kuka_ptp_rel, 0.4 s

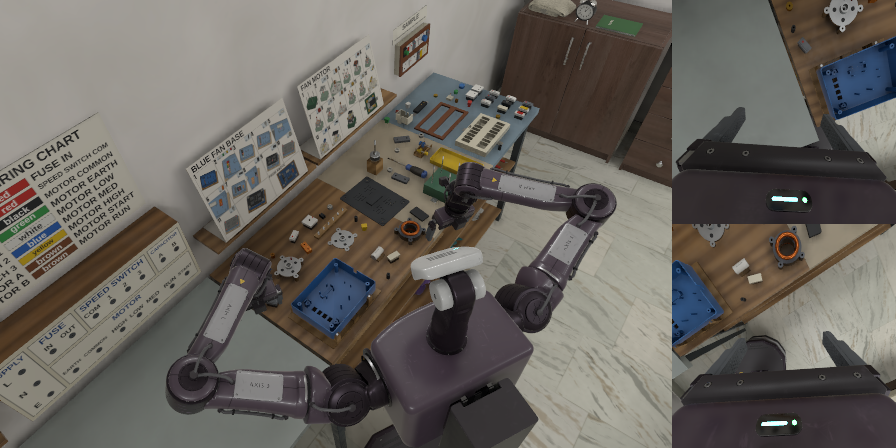R joints 135 64 -124 117 -80 11 140, 461 -296 285, 21 0 -98, 0 -100 0, 110. L joints 140 63 -131 116 -78 12 138, 461 314 283, 21 0 -98, 0 -100 0, 110. Torso joints 763. Base. Camera -297 348 1440, 61 -23 -76, -42 -91 -6

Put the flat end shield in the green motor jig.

R: PTP_REL {A1 0.14, A2 -0.23, A3 0.20, A4 0.45, A5 -0.14, A6 0.05, A7 0.62}
L: PTP_REL {A1 0.28, A2 0.68, A3 -0.17, A4 0.15, A5 -0.19, A6 -0.14, A7 -0.45}
SET_base({forward 56.5, left -87.8, turn_left 9.78})
